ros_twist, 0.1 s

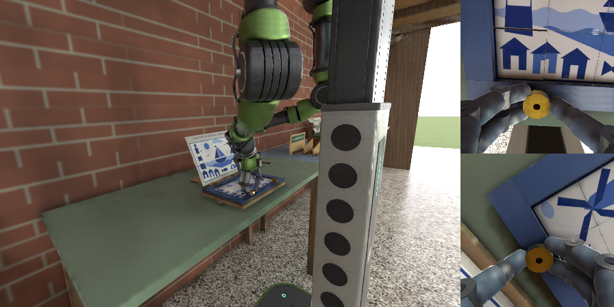R 404 -140 48, -1 0 -100, -91 42 1, 15, tips 0 -17 144, 12 15 146, -12 15 146. L 211 40 49, 0 1 -100, -4 -100 -1, 17, tips 0 19 144, 12 -15 146, -12 -15 145. Base. Camera -235 656 358, 65 -73 -21, -75 -66 -3

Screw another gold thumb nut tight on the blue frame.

right_twist: {linear: {x: -0.002, y: -0.004, z: -0.001}, angular: {x: -0.04, y: 0.00, z: -2.05}}
right_gripper: {position: 0.000}
right_thumb: {thumb_x: 0.000, thumb_y: 0.000, thumb_z: 0.000}
right_index: {index_x: 0.000, index_y: 0.009, index_z: 0.000}
right_middle: {middle_x: 0.000, middle_y: 0.009, middle_z: 0.010}
left_twist: {linear: {x: 0.000, y: 0.000, z: 0.000}, angular: {x: -0.06, y: 0.03, z: -2.05}}
left_gripper: {position: 0.002}
left_thumb: {thumb_x: 0.000, thumb_y: 0.000, thumb_z: 0.000}
left_index: {index_x: 0.000, index_y: 0.000, index_z: 0.000}
left_middle: {middle_x: 0.000, middle_y: 0.000, middle_z: 0.000}
cmd_vel: {linear: {x: 0.000, y: 0.000}, angular: {z: 0.00}}
